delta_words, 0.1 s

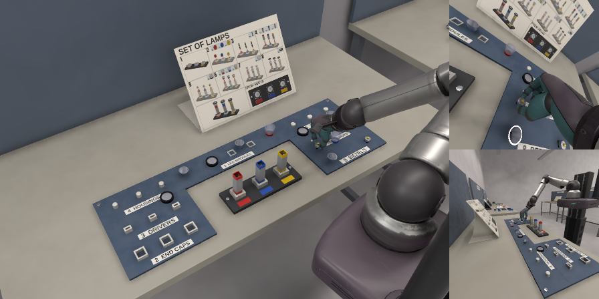R 273 933 964, 0 100 0, -41 0 91, 6, tips 15 31 124, 16 60 125, 7 44 68, -10 40 60, -21 40 54. Camera 962, -2 70 71, 100 3 0

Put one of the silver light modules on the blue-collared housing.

R left 24 up 46 near 18 ccw 2 close 6t501511497i502490497m500500497r500500497l500500499
